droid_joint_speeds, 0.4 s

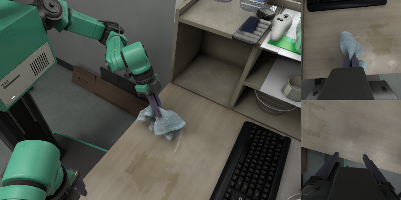R joints 88 65 -77 89 -91 101 -157, 448 -277 183, 0 0 -100, 0 -100 0, 80. L joints 43 41 -51 119 43 -90 47, 517 124 105, 41 -11 -90, -20 -98 3, 6. Torso joints 684. Camera 669 -357 739, -24 62 -75, 93 37 0

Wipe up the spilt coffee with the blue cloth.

[0.00, 0.00, 0.00, 0.00, 0.00, 0.00, 0.00, 0.00, 0.00, 0.00, 0.00, 0.00, 0.00, 0.00, 0.00, 0.93, 0.000]
